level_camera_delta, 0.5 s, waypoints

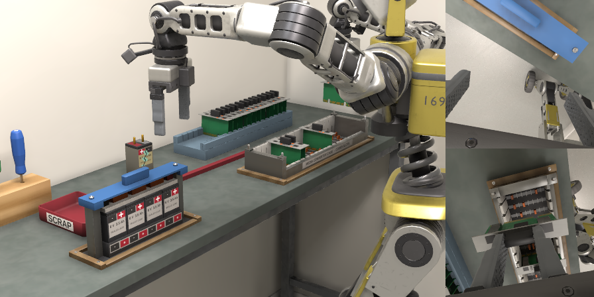R 334 497 2122, 3 100 4, 77 0 -64, 31. L -106 422 1441, 0 100 0, 35 0 94, 110. Base. Camera 687, 0 32 95, 100 1 0

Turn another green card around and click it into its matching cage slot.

R528526508500500499469 L500500500
